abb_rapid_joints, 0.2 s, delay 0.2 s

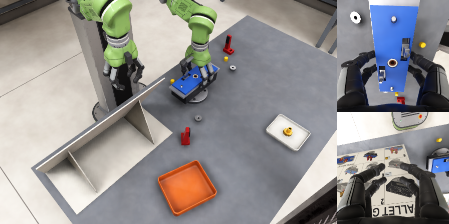R joints 14 -27 85 59 109 161 13, 444 -287 230, 0 0 -100, 14 99 0, 31, tips 18 -24 147, 18 24 146, -18 24 146, -18 -23 146. L joints -26 20 10 75 130 134 156, 512 -9 94, 0 0 -100, -100 0 0, 69, tips 18 42 146, 18 -43 146, -18 -43 146, -18 42 146. Torso joints 847. Base. Camera 948 -607 828, -42 43 -80, 71 70 1
T_ROB_R: MoveAbsJ [13.8,-27.4,85.5,59.0,109.1,160.5,13.3], vmax, fine, tool0;
T_ROB_R: g_MoveTo 31.4;
T_ROB_R: Set_thumb [18.4,-23.9,146.5];
T_ROB_R: Set_index [18.4,23.5,146.4];
T_ROB_R: Set_middle [-18.4,23.6,146.4];
T_ROB_R: Set_ring [-18.4,-23.5,146.4];
T_ROB_L: MoveAbsJ [-25.6,19.9,10.4,75.5,130.2,134.1,156.0], vmax, fine, tool0;
T_ROB_L: g_MoveTo 68.8;
T_ROB_L: Set_thumb [18.3,41.8,146.2];
T_ROB_L: Set_index [18.4,-43.0,146.4];
T_ROB_L: Set_middle [-18.4,-42.9,146.4];
T_ROB_L: Set_ring [-18.4,41.9,145.9];
Set_torso [847.3];
Set_base [0.0,0.0,0.0];

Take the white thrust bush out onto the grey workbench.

T_ROB_R: MoveAbsJ [6.9,-30.8,82.9,63.4,113.6,155.6,24.5], vmax, fine, tool0;
T_ROB_R: Set_thumb [18.4,-23.5,146.4];
T_ROB_R: Set_middle [-18.4,23.4,146.3];
T_ROB_R: Set_ring [-18.4,-23.5,146.3];
T_ROB_L: MoveAbsJ [-25.7,19.0,14.0,76.5,125.3,141.0,151.1], vmax, fine, tool0;
T_ROB_L: g_MoveTo 54.1;
T_ROB_L: Set_thumb [18.3,2.6,134.3];
T_ROB_L: Set_index [18.4,12.7,124.4];
T_ROB_L: Set_middle [-18.4,12.8,124.4];
T_ROB_L: Set_ring [-18.4,-12.8,124.0];
Set_base [0.1,-0.1,0.0];
